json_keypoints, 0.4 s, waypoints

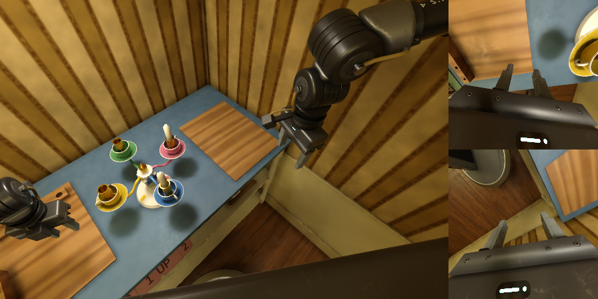R 410 -235 1081, 0 0 -100, 97 24 0, 70. L 356 398 929, 1 -1 -100, 23 -97 1, 40. Base. Camera 123 -12 1526, 59 -9 -80, -16 -99 0
{"right": {"points": [409.9, -234.8, 1201.3, 366.5, -245.2, 1081.2, 453.9, -224.0, 1081.4]}, "left": {"points": [354.9, 399.3, 1048.9, 362.9, 368.8, 929.2, 349.1, 427.6, 928.6]}, "base": [0.0, 0.0, 0.000]}

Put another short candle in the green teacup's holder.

{"right": {"points": [410.2, -234.7, 1201.1, 366.8, -245.1, 1081.0, 454.1, -224.0, 1081.3]}, "left": {"points": [414.7, 537.4, 1049.2, 434.1, 512.5, 929.5, 397.2, 560.3, 928.9]}}
